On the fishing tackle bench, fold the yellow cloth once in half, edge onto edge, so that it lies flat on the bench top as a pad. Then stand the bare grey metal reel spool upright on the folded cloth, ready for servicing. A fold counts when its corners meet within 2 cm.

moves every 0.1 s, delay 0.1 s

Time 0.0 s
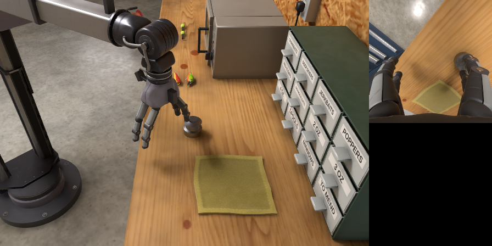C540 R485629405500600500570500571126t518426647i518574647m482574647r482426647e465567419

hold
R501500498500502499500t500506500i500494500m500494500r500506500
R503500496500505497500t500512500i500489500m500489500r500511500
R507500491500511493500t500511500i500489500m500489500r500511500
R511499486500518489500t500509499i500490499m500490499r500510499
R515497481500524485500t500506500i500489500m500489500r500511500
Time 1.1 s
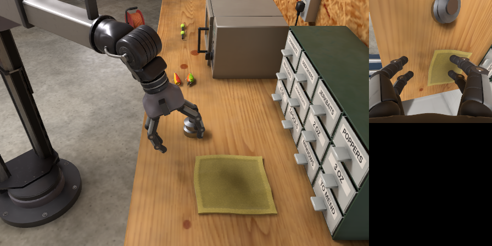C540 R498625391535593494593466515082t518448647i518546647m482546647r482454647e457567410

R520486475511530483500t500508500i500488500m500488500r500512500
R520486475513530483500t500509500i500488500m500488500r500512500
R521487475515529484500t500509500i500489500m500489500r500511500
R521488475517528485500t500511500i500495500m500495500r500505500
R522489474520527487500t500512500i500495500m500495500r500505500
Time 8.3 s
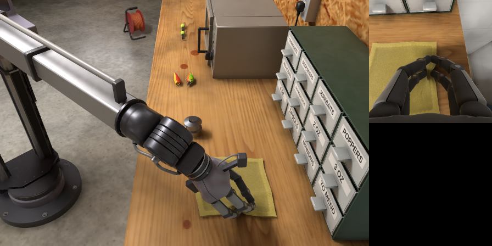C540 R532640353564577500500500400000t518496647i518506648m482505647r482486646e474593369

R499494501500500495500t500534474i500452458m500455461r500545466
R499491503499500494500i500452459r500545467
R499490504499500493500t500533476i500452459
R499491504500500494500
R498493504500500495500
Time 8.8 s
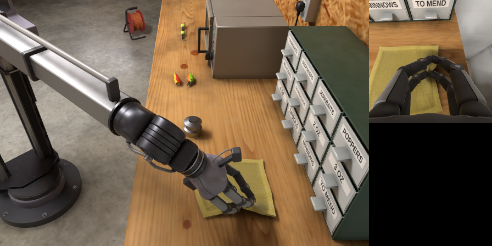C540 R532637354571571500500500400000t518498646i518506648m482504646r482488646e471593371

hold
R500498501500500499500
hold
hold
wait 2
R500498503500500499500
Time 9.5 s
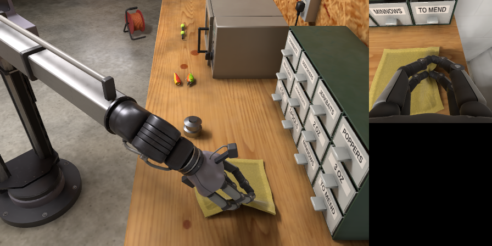C540 R532635355573568500500500400000t518498646i518506648m482504646r482488646e469593372

R499495506500500497500
R499491512500500494500
R498489517500500493500
R499489522500500493500
R499491525500500495500
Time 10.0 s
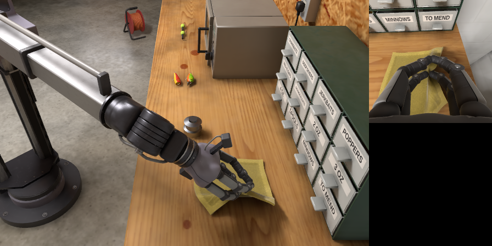C540 R532631362579562500500500400000t518498646i518506648m482504646r482488646e464593378

R500495526500499497500
R500499527
R501503526500500502500
R501507525500500504500
R501510522500500506500
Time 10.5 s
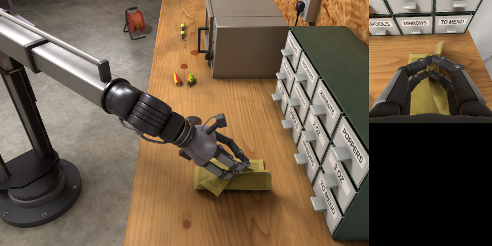C540 R532631374579561500500500400000t518498646i518506648m482504646r482488646e463593389

R502512521500500508500
R502512517500500508500
R502511513500500507500
R501508509500500505500
R500505506500500504500
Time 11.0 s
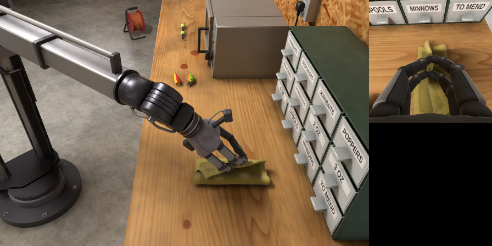C540 R532636383571570500500500400000t518498646i518506648m482504646r482488646e468593398

hold
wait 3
Rt500527481i500457466m500461469r500540473
Rt500501495i500485488m500488490r500515491
Rt500470501i500524499m500526500r500481501
R500499500500500499500t500465501i500539499m500540500r500467501
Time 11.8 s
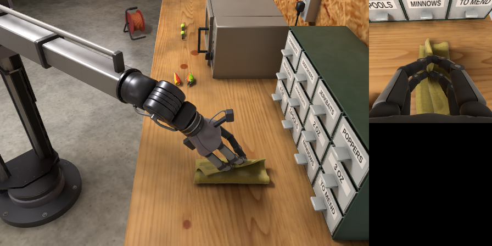C540 R532637384570572500500500400000t518496646i518506647m482505646r482488645e469593399

Rt500464501i500539502m500544500r500461501
R500499500m500525500r500478500
R500498500500500499500m500509500r500493500
R500495500500500497500t500498500
R499490500500500493500m500499500
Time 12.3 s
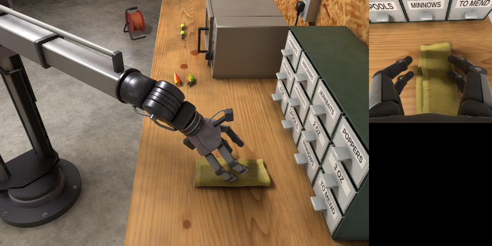C540 R532637384570571500500500400072t518455646i518543647m482546646r482454646e469593399

R498484501500500489500
R496478504500501486500
R493476509500503485500
R486480521500507489500
R479487533499511493500
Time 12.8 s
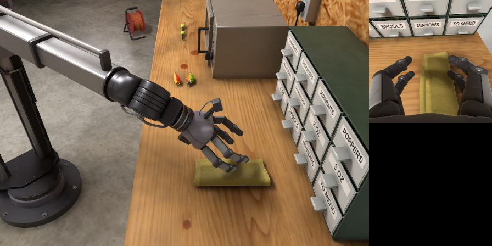C540 R530627386584554497497500400073t518455646i518544646m482545646r482455647e458593406

R473494541499514496500
R471498544500516498500
R470500546500516500500
R470500546500516501500
R472500543500515500500
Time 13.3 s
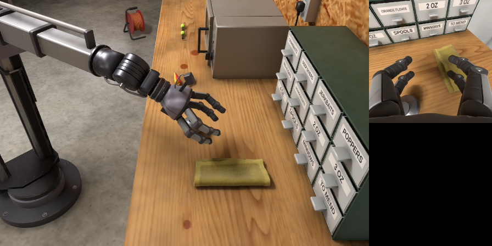C540 R516624408583551475471500404073t518455646i518544646m482545646r482455647e443593439

R476501537500513500500
R484501526500509500500
R491500515500506500500
R496501507
hold
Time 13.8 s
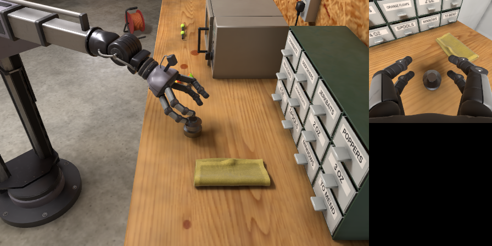C540 R507624421577551461455500410073t518455646i518544646m482545646r482455647e437593456

hold
R500500500
hold
R499503499501501501500
R498507499502501503500
R496513498503500506500
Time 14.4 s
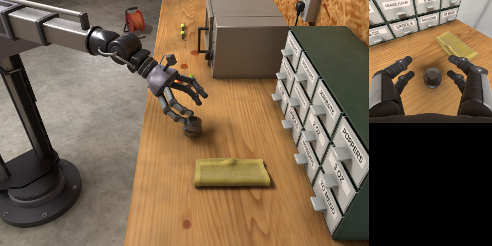C540 R506625422576552461454500411073t518455646i518544646m482545646r482455647e437593457

R496518498505500509500
R498522498506500512500
R500523499507500514500
R501522499507500513500
R501518499506500511500
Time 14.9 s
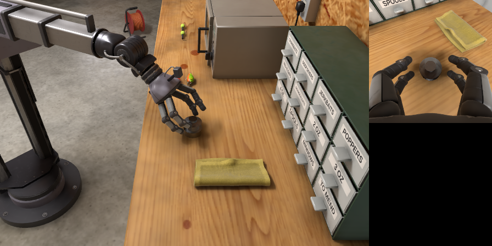C540 R505636421563570468454500411073t518455646i518544646m482545646r482455647e444593453

R501513500504500509500
R500508500503500506500
R500504500
hold
hold
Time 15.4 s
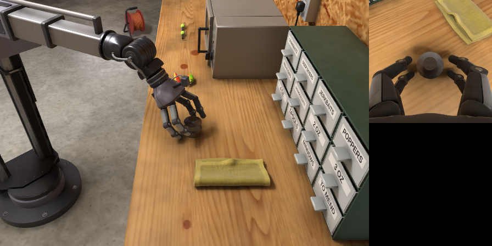C540 R505640421557577471454500411073t518455646i518544646m482545646r482455647e448593451

hold
Rt500503500i500497500m500497500r500503500
Rt500509500i500491500m500491500r500508500
Rt500512500i500488500m500487500r500512500
Rt500512500i500488500r500512500
Rt500512500i500488500m500488500r500512500
Rt500512500i500488500m500488500r500512500
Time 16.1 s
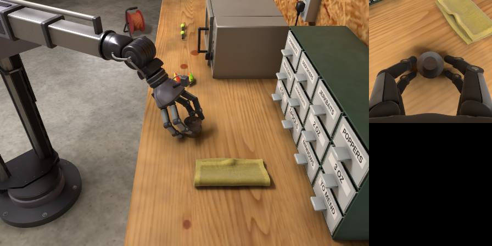C540 R504640421557577471454500411051t518467647i518534646m482538646r482461647e448593451

Rt500502500i500499500m500488500r500512500
Rt500498500i500501500m500488501r500512500
Rt500498499m500496500r500513499
Rm500501500r500513500
Rt500505499i500495499m500495499r500503499
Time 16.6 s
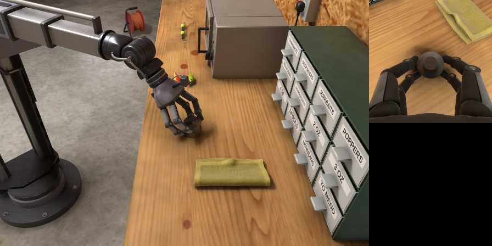C540 R504640421557577471454500411046t518469647i518531647m482528647r482472647e448593451

Rt500510498i500487497m500486497r500511497
Rt500514496i500479494m500478494r500518494
Rt500515496i500478494m500477494r500521493
hold
Rm500479494
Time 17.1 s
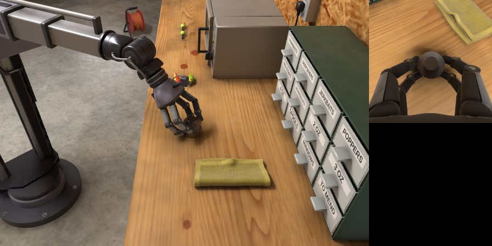C540 R504640421557577471454500411041t519472646i518530646m482528646r482475646e448593451

hold
Rr500519494
hold
R501500500
R501495500e501494500
R501487500e501486500
R501479500e500480500
R500477500e500478500
R500481500e500481500
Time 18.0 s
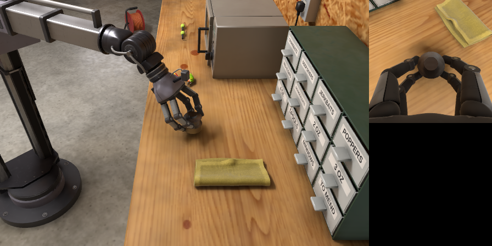C540 R505635421557577471454500411041t519472646i518530646m482527646r482475646e448589451

R500490500e500489500
R500497500
hold
hold
hold
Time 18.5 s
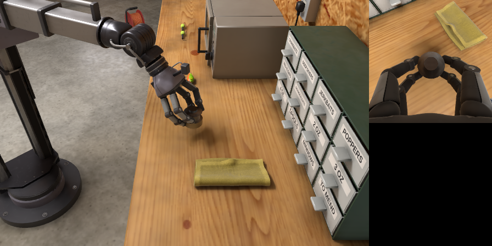C540 R505631421557577471454500411041t519472646i518530646m482527646r482475646e448584451

R502500496
R506500490500501501500
R512501481
R517501474500502501500
R522502466501502501500
R524502462501502501500
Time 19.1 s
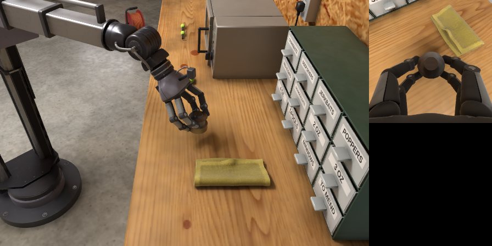C540 R510631413555578470452500412041t519472646i518530646m482527646r482475646e456583441

R526502459501503501500
R525502460500503501500
R525502461500503501500
R524502462500502501500
R521501467500502501500
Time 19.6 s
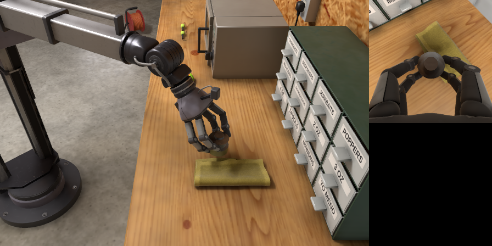C540 R522632394552579469449500414041t519472646i518530646m482527646r482475646e469584426

R516501474
R511500483501501500500
R507500490
R503500496500501500500
hold
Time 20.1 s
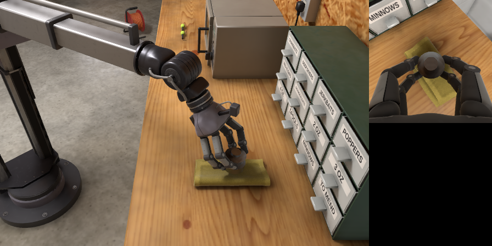C540 R530633381551580468447500415041t519472646i518530646m482527646r482475646e478584414

hold
hold
R500500500
R500501500
R500502500
R500502500
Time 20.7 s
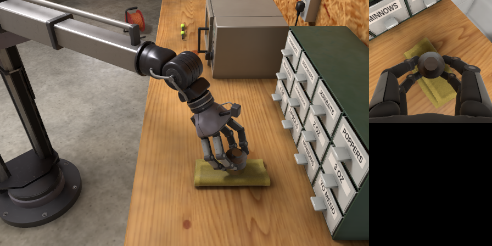C540 R530633381550580468446500416041t519472646i518530646m482527646r482475646e478584414

R500503500
R500504500
R500505500
R500504500
R500504500
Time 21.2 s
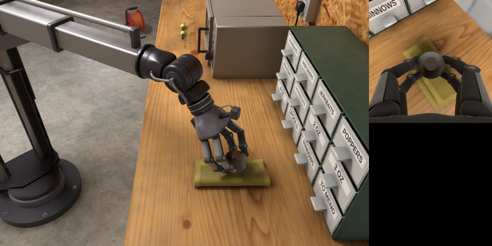C540 R530635381550580468446500416041t519472646i518530646m482527646r482475646e478586414

R500505500
R500506500
R500505500
R500505500
R500504500i500478494m500478494
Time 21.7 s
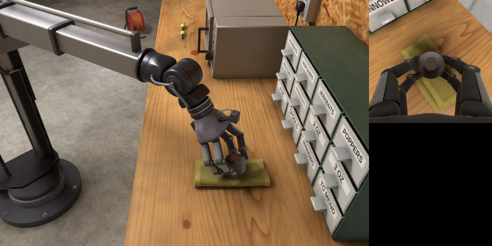C540 R530638381550580468446500416041t519472646i518530646m482527646r482475646e478588414

R500504500
R500500500
hold
hold
hold
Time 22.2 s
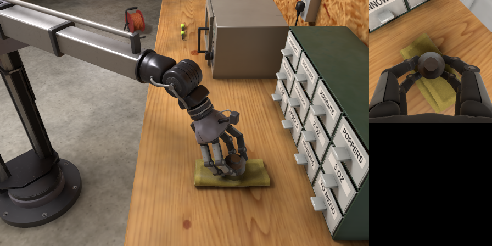C540 R530638381550580468446500416040t519473646i518529646m482527647r482475646e478589414

hold
Ri500479494
Rt500506498i500488497m500488496r500510497
Rt500491500i500506500m500507500r500491500
Rt500480500i500518500m500520500r500478500
R500499500t499479500i500521500m500523500r500476500
R500499500500500499500i500516500r500482500
R499497500499500498500t500495500i500507500m500508500r500493500
R498494501497500496500m500502500
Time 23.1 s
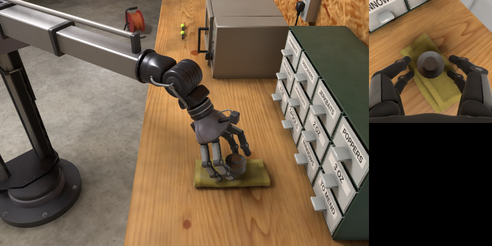C540 R530638381551580468446500416080t518451646i518547647m482547647r482452647e478589414

R495487504495500492500
R490481507493500489500t500501500
R481477512491500487500
R474474516491500486500
R467476521492500488500
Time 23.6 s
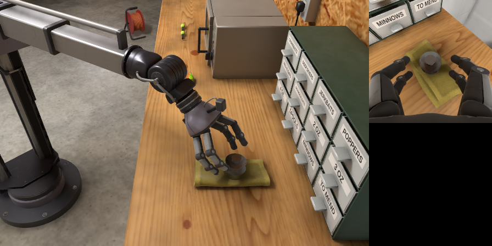C540 R526631384562568460446500416082t519451646i518549647m482549647r482451647e467589421

R462480524494500490500
R461485526495500493500
R462489524497500495500
R471493519498500497500
R481496511499500498500
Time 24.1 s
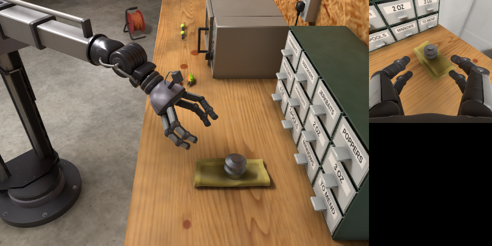C540 R507621396572552454446500416082t519451646i518549647m482549647r482451647e442589437

R492498505
R497500502
hold
hold
hold
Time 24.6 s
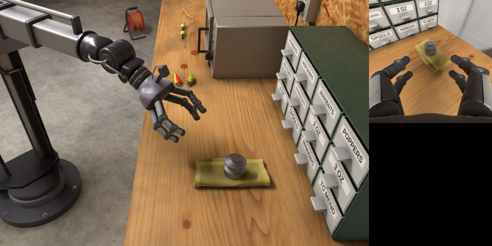C540 R502620399573550454446500416082t519451646i518549647m482549647r482451647e436589441

hold
hold
hold
hold
hold
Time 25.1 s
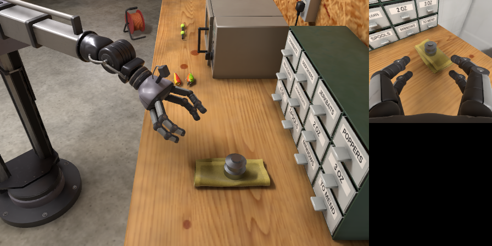C540 R502620399573550454446500416082t519451646i518549647m482549647r482451647e436589441

done
